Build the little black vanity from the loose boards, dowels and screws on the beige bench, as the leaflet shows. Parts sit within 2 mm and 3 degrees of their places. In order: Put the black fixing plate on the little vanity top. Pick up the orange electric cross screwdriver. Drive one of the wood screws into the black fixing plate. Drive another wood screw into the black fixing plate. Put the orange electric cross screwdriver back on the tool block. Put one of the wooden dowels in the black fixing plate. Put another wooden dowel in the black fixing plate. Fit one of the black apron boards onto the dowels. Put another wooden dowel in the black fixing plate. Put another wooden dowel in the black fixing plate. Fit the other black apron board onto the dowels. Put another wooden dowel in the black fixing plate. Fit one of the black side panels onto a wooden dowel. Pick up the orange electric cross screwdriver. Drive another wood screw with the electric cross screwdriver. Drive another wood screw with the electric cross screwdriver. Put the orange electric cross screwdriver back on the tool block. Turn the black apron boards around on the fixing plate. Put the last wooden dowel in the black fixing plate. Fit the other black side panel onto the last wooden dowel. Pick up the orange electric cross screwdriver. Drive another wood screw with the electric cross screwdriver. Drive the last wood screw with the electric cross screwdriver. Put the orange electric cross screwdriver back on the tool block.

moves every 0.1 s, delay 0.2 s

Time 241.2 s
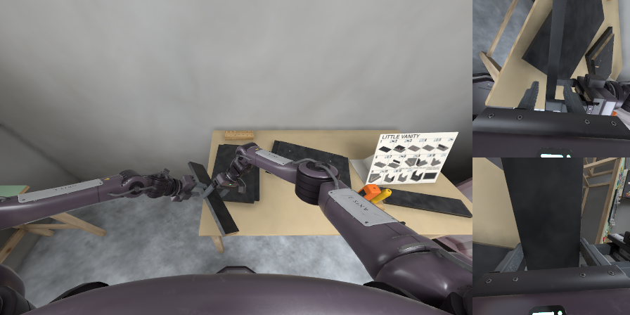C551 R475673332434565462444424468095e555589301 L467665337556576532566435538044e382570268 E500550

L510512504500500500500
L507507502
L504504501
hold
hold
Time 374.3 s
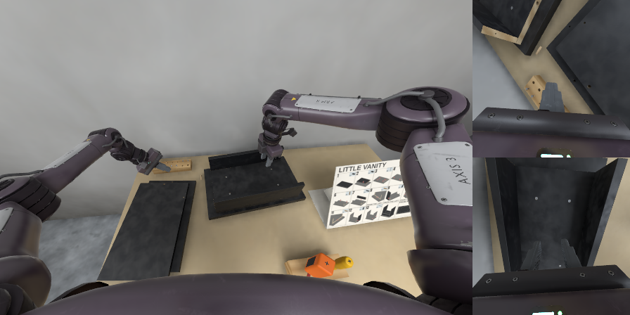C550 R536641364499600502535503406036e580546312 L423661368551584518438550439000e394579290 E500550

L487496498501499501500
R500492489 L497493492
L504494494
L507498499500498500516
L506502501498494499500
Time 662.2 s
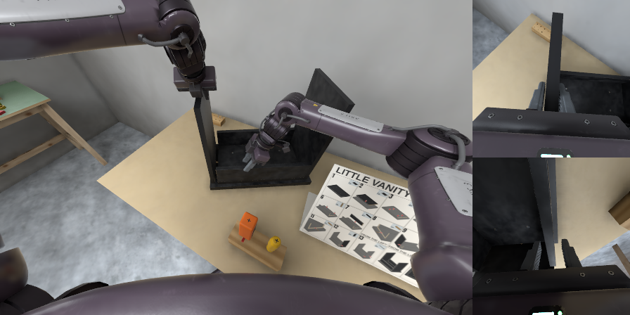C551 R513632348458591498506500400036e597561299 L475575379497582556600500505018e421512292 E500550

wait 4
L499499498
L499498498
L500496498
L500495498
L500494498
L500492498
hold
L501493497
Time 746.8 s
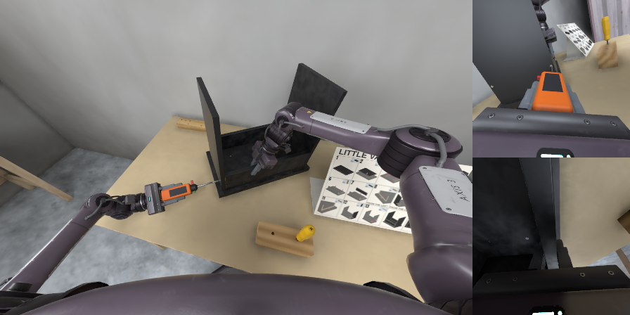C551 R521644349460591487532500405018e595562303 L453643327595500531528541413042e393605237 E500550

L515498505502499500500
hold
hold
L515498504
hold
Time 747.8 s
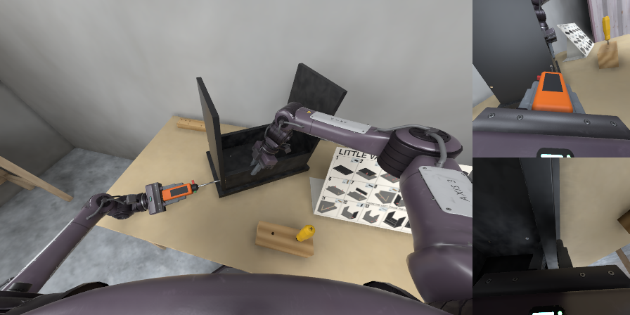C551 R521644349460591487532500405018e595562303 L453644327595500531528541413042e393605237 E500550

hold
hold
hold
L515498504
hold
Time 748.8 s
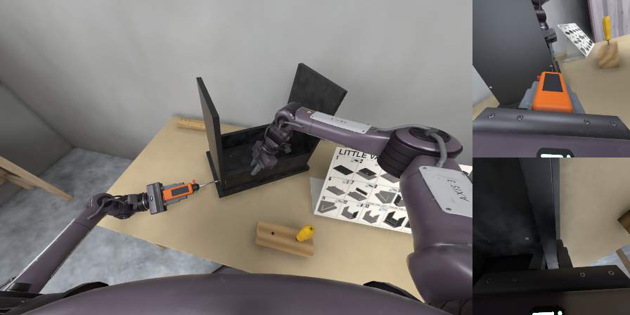C551 R521644349460591487532500405018e595562303 L454644327595500531528541413042e393606237 E500550

L514498504
hold
L514498504
L514498504
L514498504
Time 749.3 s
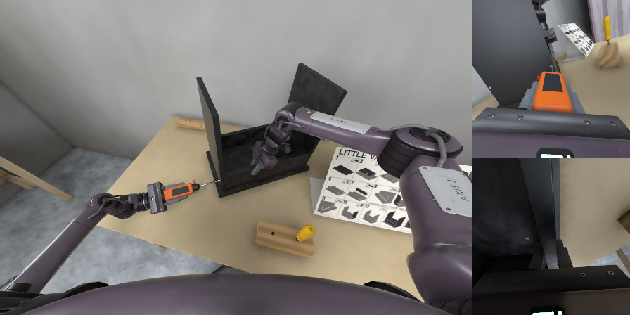C551 R521644349460591487532500405018e595562303 L455644327595500531528541413042e393606237 E500550

L514498504
L514498504
L514498504
L514498504
L514498504
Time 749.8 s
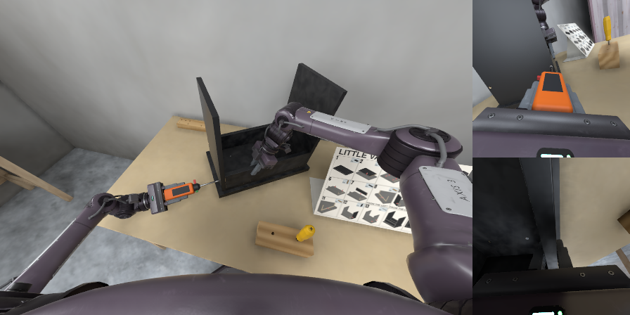C551 R521644349460591487532500405018e595562303 L455644327595500531528541413042e394606237 E500550

L515498505
hold
L514498504
L514498504
L514498504
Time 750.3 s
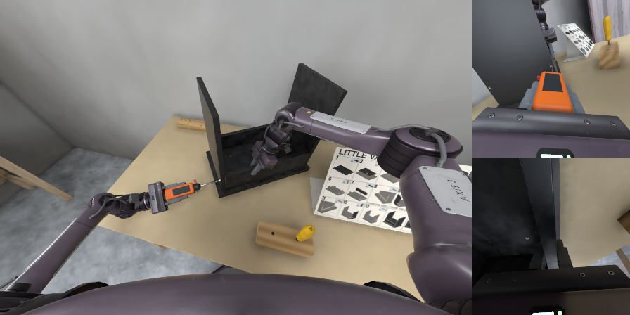C551 R521644349460591487532500405018e595562303 L456644328595500531528541413042e394606238 E500550

L515498504
hold
hold
R497509496 L510498503
R498507496 L504498501
R499505496 L495498498
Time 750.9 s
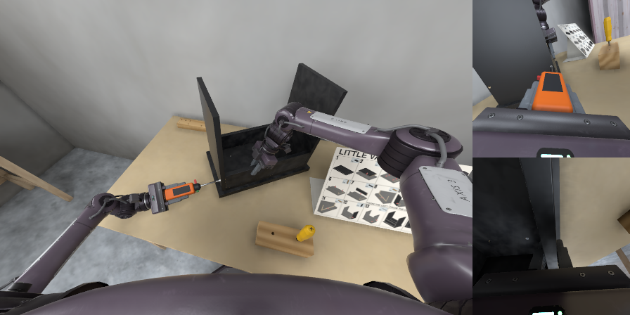C551 R521644349460591487531500405018e595562303 L456644327595500531528540413042e394606237 E500550

R500503497500500500518 L486498494
R502501497 L474498490501497500500
R503499497 L467499484500496500500
L464498479500492500500
L462498475500487499500
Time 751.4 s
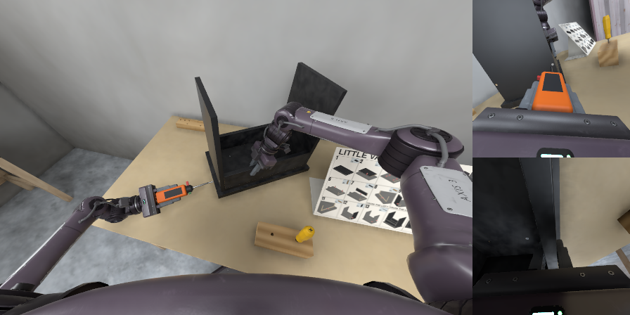C551 R520644348460591487532500405018e594562301 L446643323594500534531543415042e391603233 E500550

L460499472500484499500
R501499499 L458499471500482499500
R501495500 L456499471500481500500
R501490500 L455499471500480500500e525501459
R501483499 L455499470501480500500e530506466
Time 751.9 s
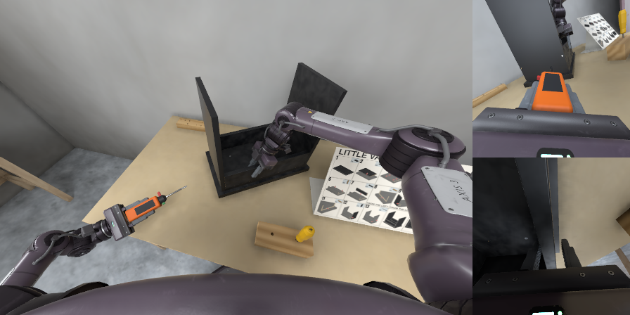C551 R521644348460591486532500405036e595562301 L423643310581500559553542426042e393599211 E500550

R502476498 L456500469501480500500e533511473
R506470499502501500500 L457500471500481499500e531511480
R511467499504503501500 L461500473500483499500
R519465499507505501500 L471500479501487500500
R527464499509506501500 L482499487501491500500
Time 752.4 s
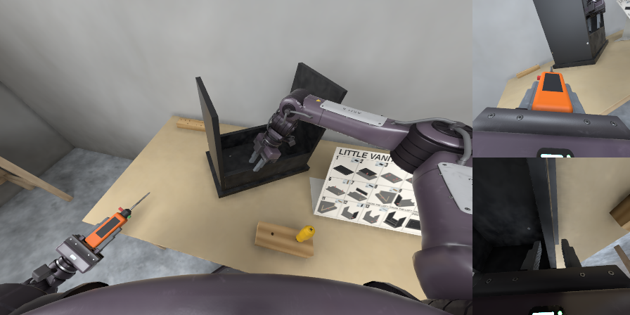C551 R522631348460591489530502405036e597557300 L398643294554501584576542451042e408601192 E500550

R532463500511507502500 L492499494
R534463499512508502500
R534462499513508502500 L501499500
R534462499512507502500
R534461499512508502500
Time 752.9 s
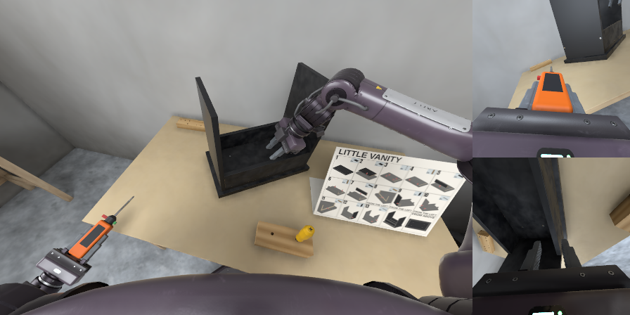C551 R538611348457590513517522404036e615552286 L390643289545500589581543459042e413601189 E500550

R534462499512508502500
R532464499512507501500
R529467499510507501500
R522475500508505501500
R515484500505503501500
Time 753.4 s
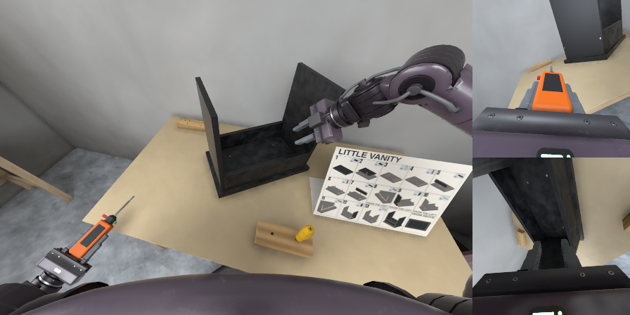C551 R556590348459582540502544410036e628550266 L390643290545500589581542459042e412601189 E500550

R507492500
R502497499501501500500
hold
hold
R501500499
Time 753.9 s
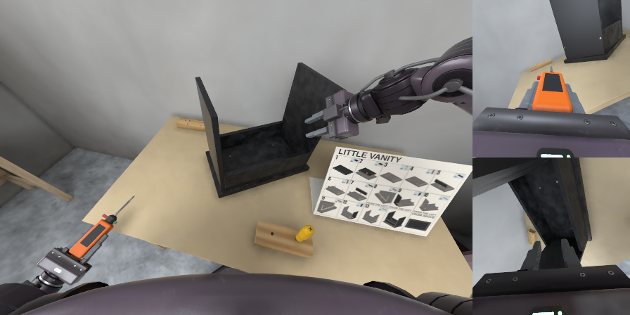C551 R561584348460579547498550413036e631549259 L390643290545500589581542459042e412601189 E500550

hold
L501499499
R500500499 L502499499
R500500499
hold
R501500499
hold
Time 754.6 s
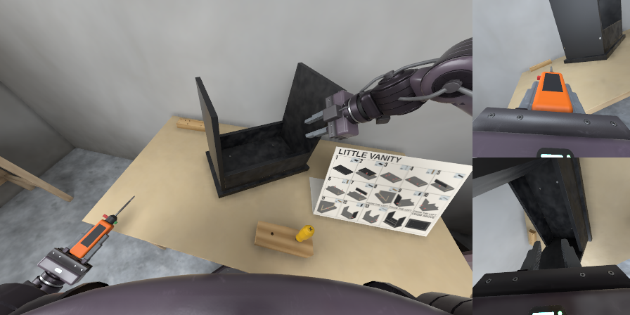C551 R561584348460579547498550413036e631550259 L390643290545500589581542459042e413601189 E500550

B502501497
B508503486
B517506471
B527509457
B534512447
B540513438
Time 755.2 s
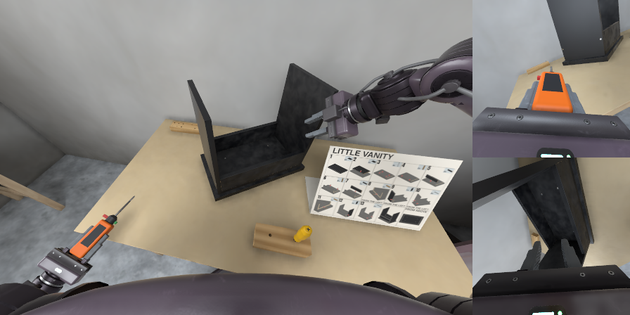C551 R561584349460579547498550414036e630550261 L390643290545500589581543459042e414601188 E500550

B543514432
B544514429
B543513430
B541512434
B536512441
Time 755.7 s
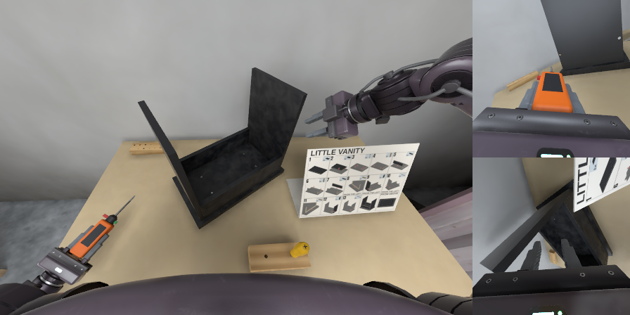C551 R561585349460579547498550413036e631550260 L391644290545500589581542459042e415601184 E500550

B530510451
L500498497 B522507464
B514505478
hold
hold
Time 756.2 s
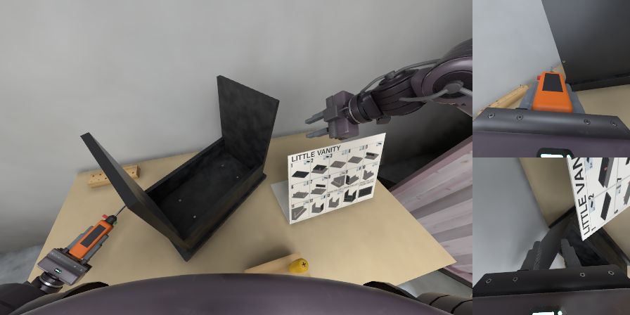C551 R561585348460579547498550413036e631549258 L390643289545500589581542459042e414601186 E500550

hold
hold
hold
hold
hold
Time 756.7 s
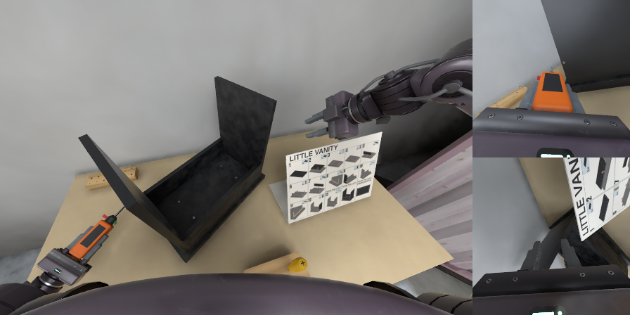C551 R561584349460579547498550414036e631550259 L390643290545500589581543459042e413601189 E500550

hold
L500498499
L499495505
L497490513
L495483524
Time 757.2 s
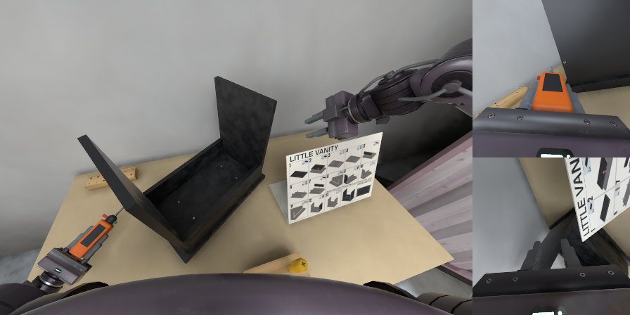C551 R561584348460579547498550413036e631550259 L390643290545500589581542459042e413601189 E500550

L493477532
L492474537
L491472540
L491471541e492515529
L491472540e490513532
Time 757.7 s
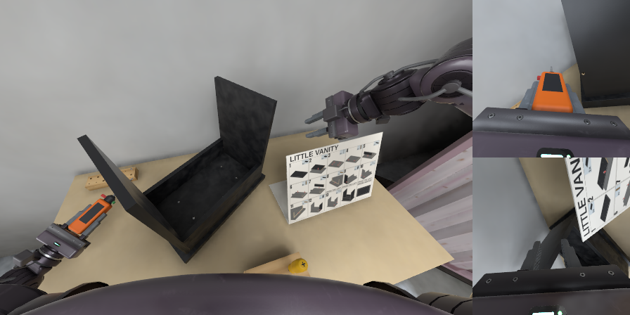C551 R561585348460579547498550413036e631550259 L387633307545500589581542459042e411606195 E500550

L492474538500502502500e485507533
L494477535499504506500e478500533
L496485529497508511500e469487529
L499491524495512516500
L501495520494515520500
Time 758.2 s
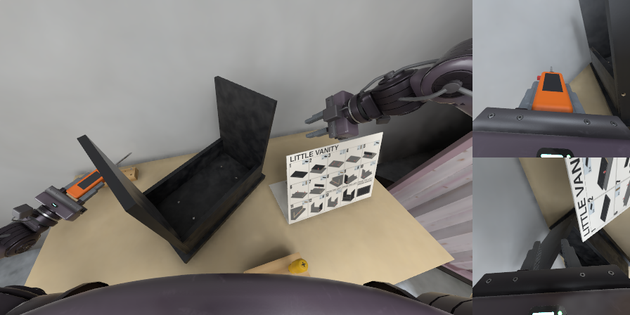C551 R561584348460579547498550413036e631550258 L382619328549505587576547455042e403610212 E500550

L502498517494517522500
R501500499 L501499517494517523500
L501499516494516523500
L500498511495513518500
L500498506496508511500
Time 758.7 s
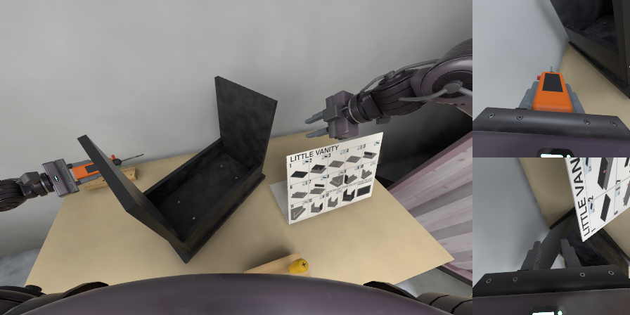C551 R561584348460579547498550413036e631550258 L383619339565537567535563431042e382589228 E500550

L500498505497506509500
L501498505498507509500
L501497505498507509500
L500498504498505507500e497477514
L500498502499504506500e500490512
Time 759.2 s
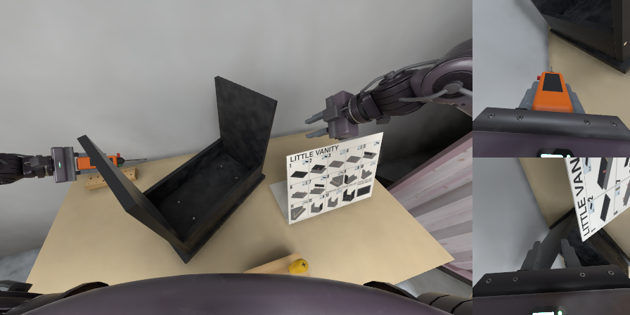C551 R561584348460579547498550413036e631550258 L383619344565556552509563423042e374570240 E500550

L499499501499503505500
L499499501498503505500e502502516
L502498501498504505500
L502497502499504505500
L502498502499504505500
